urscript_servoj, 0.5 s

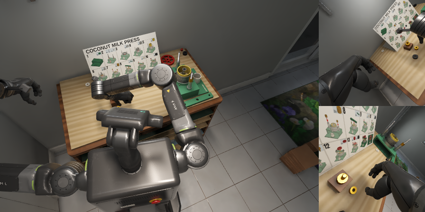R joints 111 -6 -110 84 93 -103 149, 444 27 94, 0 0 -100, 42 -91 0, 36, tips 15 21 124, 24 72 125, 7 72 125, -10 40 66, -22 40 59. L joints 121 81 -74 113 97 -95 25, 368 371 318, 0 0 -100, -98 18 0, 28, tips 15 -25 125, 24 -68 126, 6 -68 125, -10 -40 66, -22 -39 59. Torso joints 293. Base. Camera -194 -41 977, 54 -11 -83, -19 -98 1
servoj([1.9342, -0.1011, -1.9185, 1.4598, 1.6196, -1.8053, 2.5952]) # right
rq_move(160) # right
set_thumb([0.015, 0.021, 0.124]) # right
set_index([0.024, 0.072, 0.125]) # right
set_middle([0.007, 0.072, 0.125]) # right
set_ring([-0.010, 0.040, 0.066]) # right
set_little([-0.022, 0.040, 0.059]) # right
servoj([2.1171, 1.4084, -1.2928, 1.9679, 1.7005, -1.6581, 0.4287]) # left
rq_move(181) # left
set_thumb([0.015, -0.025, 0.125]) # left
set_index([0.024, -0.068, 0.126]) # left
set_middle([0.006, -0.068, 0.125]) # left
set_ring([-0.010, -0.040, 0.066]) # left
set_little([-0.022, -0.039, 0.059]) # left
set_torso([0.293])
set_base([0.000, 0.000, 0.0000])

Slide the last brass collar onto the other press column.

servoj([1.7424, -0.2168, -1.8305, 1.2482, 1.4555, -1.8990, 2.5906]) # right
set_little([-0.021, 0.040, 0.059]) # right
servoj([2.1159, 1.4076, -1.2931, 1.9692, 1.7006, -1.6568, 0.4310]) # left
rq_move(180) # left
set_ring([-0.010, -0.040, 0.065]) # left
set_little([-0.021, -0.040, 0.058]) # left
